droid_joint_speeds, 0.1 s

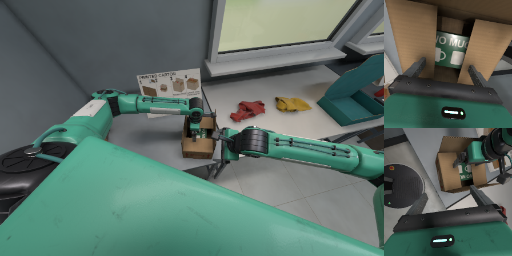R joints 69 33 -92 133 49 -68 -6, 393 12 1046, 21 45 -87, 90 26 35, 110. L joints 58 39 -84 107 62 -84 -7, 506 152 921, 1 0 -100, -96 -26 -1, 110. Torso joints 788. Base. Camera 121 26 1566, 52 20 -83, 36 -93 0

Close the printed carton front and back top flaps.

[0.17, 0.05, 0.19, -0.95, 1.61, 0.40, -1.21, 0.00, 0.00, 0.00, 0.00, 0.00, 0.00, 0.00, 0.00, 0.00, 0.000, 0.000, 0.000, 0.00]
